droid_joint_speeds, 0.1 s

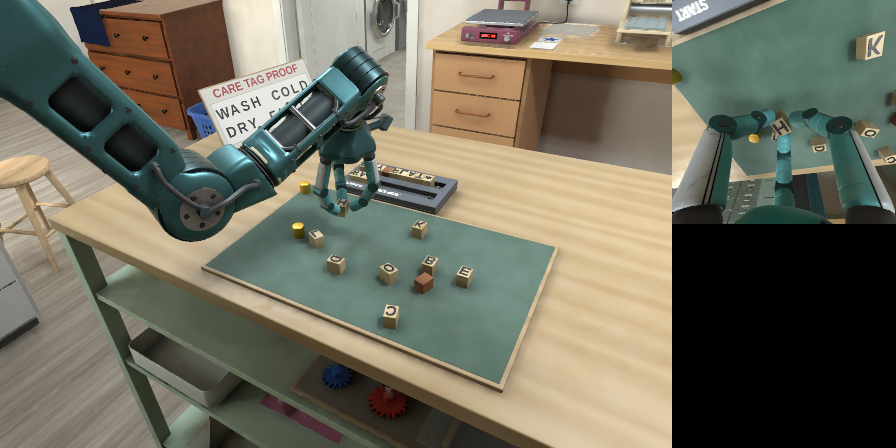R joints 23 22 93 39 -97 125, 503 -104 73, -3 5 -100, -73 -69 -2, 22, tips 0 -21 152, 14 8 150, -19 11 152. Torso joints 753. Base. Camera -90 -481 494, 69 46 -55, 52 -85 -6

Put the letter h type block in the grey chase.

[-0.30, 0.72, -1.31, -0.27, 0.84, 0.16, 0.95, 0.000, 0.000, 0.000, 0.000, 0.000, 0.000, 0.000, 0.000, 0.000, 0.000, 0.000, 0.000, 0.00]
